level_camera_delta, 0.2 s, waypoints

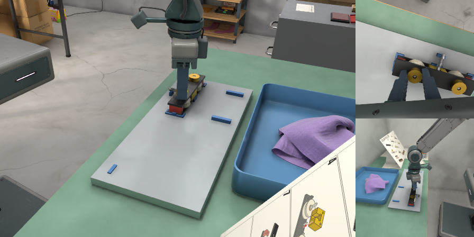R 20 336 627, 0 100 0, -1 0 100, 24. Camera 394, 2 55 84, 100 -3 0

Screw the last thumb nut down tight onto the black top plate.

R500502500500559500487
